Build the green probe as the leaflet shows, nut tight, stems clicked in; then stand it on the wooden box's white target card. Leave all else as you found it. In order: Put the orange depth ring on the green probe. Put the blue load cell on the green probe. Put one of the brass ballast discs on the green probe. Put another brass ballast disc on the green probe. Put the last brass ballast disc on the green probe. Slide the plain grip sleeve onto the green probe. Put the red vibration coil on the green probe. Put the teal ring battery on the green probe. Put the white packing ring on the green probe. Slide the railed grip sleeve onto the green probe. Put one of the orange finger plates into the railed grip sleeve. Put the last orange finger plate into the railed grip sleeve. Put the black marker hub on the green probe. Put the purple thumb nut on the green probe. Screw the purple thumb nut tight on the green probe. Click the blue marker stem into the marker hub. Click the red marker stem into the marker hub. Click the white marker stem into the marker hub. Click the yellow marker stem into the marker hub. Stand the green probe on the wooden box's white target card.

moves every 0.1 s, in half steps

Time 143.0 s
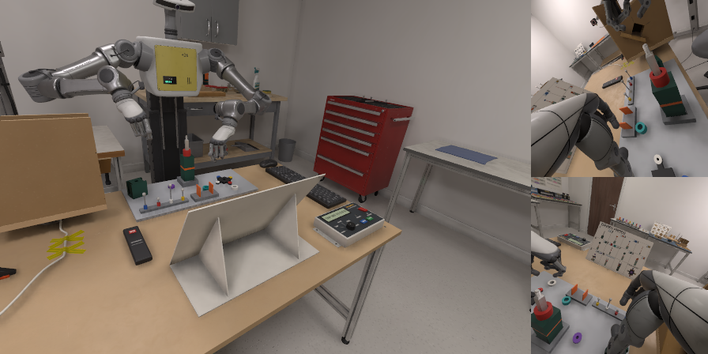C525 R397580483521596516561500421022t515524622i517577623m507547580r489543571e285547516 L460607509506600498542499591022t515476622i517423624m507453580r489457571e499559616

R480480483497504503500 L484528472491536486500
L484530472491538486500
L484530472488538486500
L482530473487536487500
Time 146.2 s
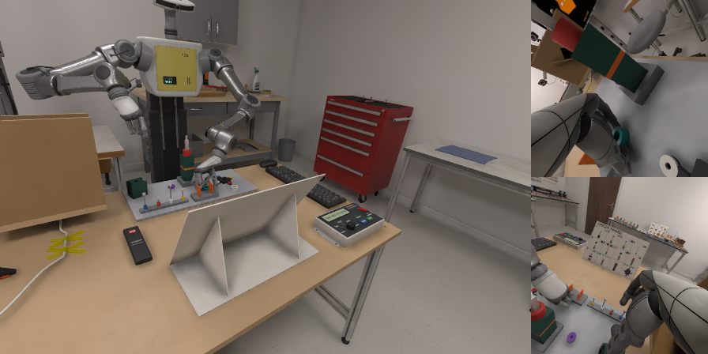C525 R395578482521597515560500420022t515524622i517577623m507547580r489543571e284545516 L450637497516594470589500546016t516472623i518427624m507453580r489457571e485562602

Lt500496499i500504498m500500499r500500499
Lt501493498i501507497m500500496r500500497
Lt500491497i501509496
L500496503t500491497m500500497r500500497
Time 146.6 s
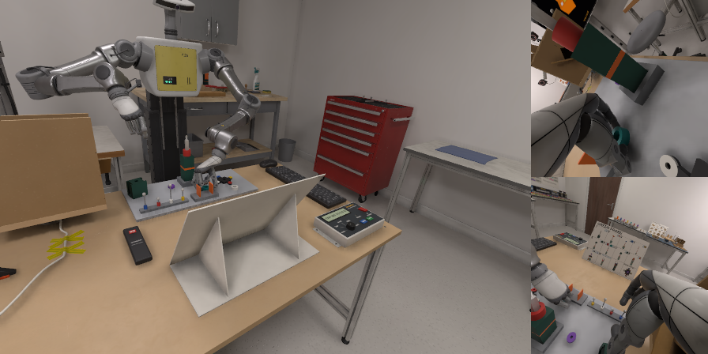C525 R395578482521597515560500420022t515524622i517577623m507547580r489543571e284545516 L450637497516594470589500546014t516471622i518428623m507453577r489457569e485562602

L500486503t500491498i501509497m500500497r500500497
L500472503t500491498m500500497r500500497
L498456504498498501500t500491498m500500497r500500497
L495440507498494501500t500491498m500500497r500499497
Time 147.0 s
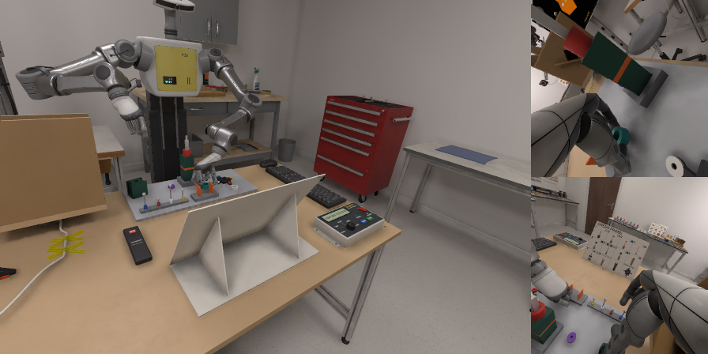C525 R395578482521597515560500420022t515524622i517577623m507547580r489543571e284545516 L449633497516594470589500546014t516470622i518428623m507453573r490457565e487561603

L488422510500484500500t500492498m500500497r500499497
L477408516500476500500t500492498m500500497r500499497
L471398519500470500500t500492498m500500497
L470394520500468500500t500491498m500499498r500499498
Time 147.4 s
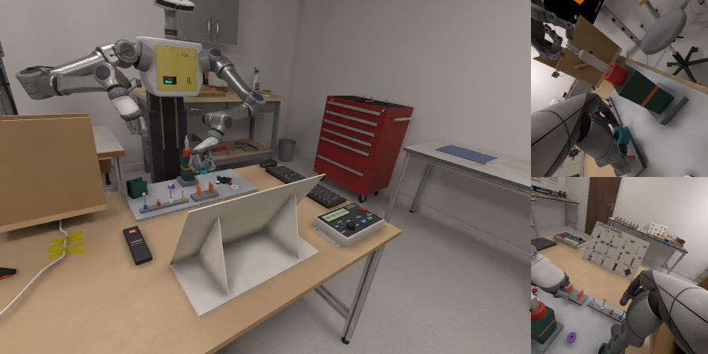C525 R395578482521597515560500420022t515524622i517577623m507547580r489543571e284545516 L446615500520594472581500559014t516471622i518428623m507453569r489456562e492559607

L470394520500466500500t500491498m500499498
L470396520500466500500t500492498r499498499
L469402519500464500500t500492498
L467412520500464500500t500492498
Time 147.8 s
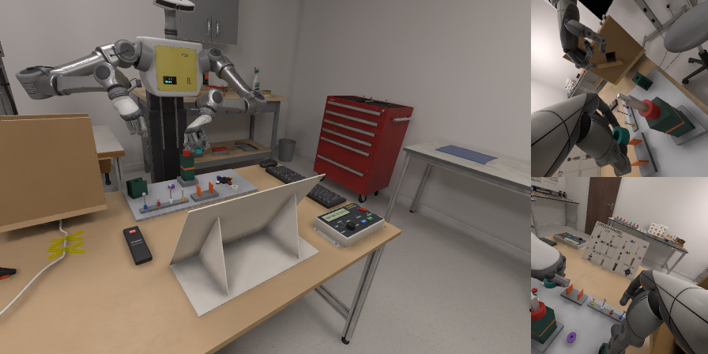C525 R395578482521597515560500420022t515524622i517577623m507547580r489543571e284545516 L440594503526594477564501577015t516470622i518428623m507452567r489454560e492558606

L466432521502462499500t500492498
L467450523502462499500t500492498
L467462523500462500500t500492498
L467470523500462500500t500492498
